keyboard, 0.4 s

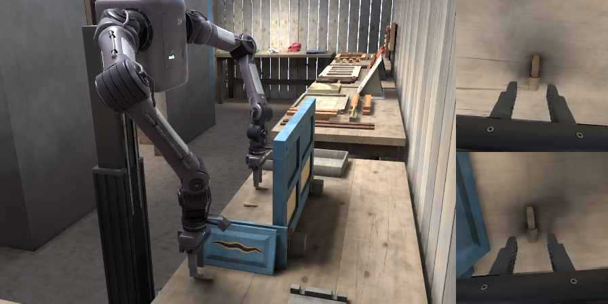R -101 656 1048, 0 100 0, -31 0 -95, 40. L 103 657 1674, 0 100 1, -31 1 -95, 40. Base. Camera 692, -1 30 95, 100 3 0

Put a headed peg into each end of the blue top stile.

R> a1 f18 L> a1 f18 s2 k1
